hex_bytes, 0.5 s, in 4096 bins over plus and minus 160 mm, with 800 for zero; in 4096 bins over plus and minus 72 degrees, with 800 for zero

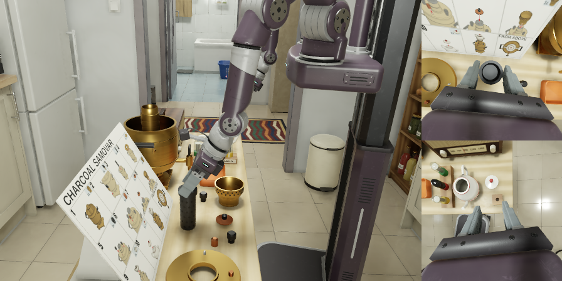R 137 423 1476, -49 87 -5, -11 0 99, 46. L -55 476 821, -52 85 6, 11 0 99, 52. Base. Camera 608, 1 38 92, 100 -2 0

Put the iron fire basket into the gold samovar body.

8027FD804800800800833A788A14A07AA80788A8E4800800800
